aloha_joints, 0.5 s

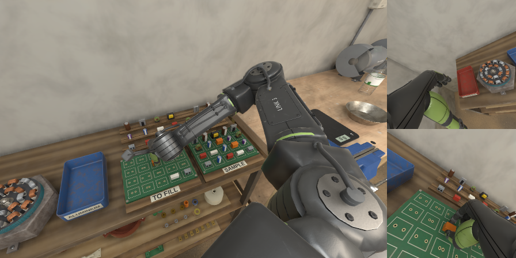R joints 93 50 -120 122 34 -69 114, 460 -200 26, 7 10 -99, 94 -34 3, 1, tips 15 36 123, 16 60 125, 7 45 62, -10 43 56, -22 42 51. L joints -11 118 27 105 104 -63 29, 457 373 331, 0 0 -100, -100 0 0, 96, tips 15 12 123, 21 -106 124, 4 -106 125, -13 -107 122, -28 -104 102. Torso joints 438. Base. Head -42 43. Camera 77 -52 551, 55 -48 -68, -66 -75 0
[-0.187, 2.060, 0.468, 1.826, 1.807, -1.094, 0.503, 1.00, 0.015, 0.012, 0.123, 0.021, -0.106, 0.124, 0.004, -0.106, 0.125, -0.013, -0.107, 0.122, -0.028, -0.104, 0.102, 1.627, 0.874, -2.094, 2.135, 0.588, -1.201, 1.983, 0.01, 0.015, 0.036, 0.123, 0.016, 0.060, 0.125, 0.007, 0.045, 0.062, -0.010, 0.043, 0.056, -0.022, 0.042, 0.051, 0.438, 0.000, 0.000, 0.000, -0.725, 0.756]

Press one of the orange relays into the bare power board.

[-0.188, 2.061, 0.469, 1.823, 1.809, -1.095, 0.501, 1.00, 0.015, 0.012, 0.123, 0.021, -0.106, 0.124, 0.004, -0.106, 0.125, -0.013, -0.107, 0.122, -0.028, -0.104, 0.102, 1.628, 0.876, -2.089, 2.137, 0.613, -1.206, 1.968, 0.00, 0.021, 0.075, 0.101, 0.025, 0.018, 0.099, 0.007, 0.045, 0.062, -0.010, 0.042, 0.056, -0.021, 0.042, 0.051, 0.438, 0.000, 0.000, 0.000, -0.724, 0.755]
